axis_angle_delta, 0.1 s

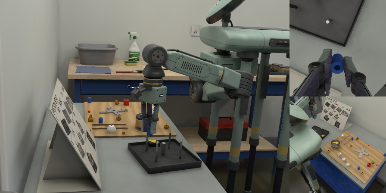R 561 419 1013, 0 1 -100, -52 85 1, 18. Base. Camera 795 1527 1415, -18 -95 -25, -98 17 5

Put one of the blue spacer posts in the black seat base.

position: -0.7 -4.9 0.0; rotation: -0.07 0.00 1.00 9.5; gripper: 0.9
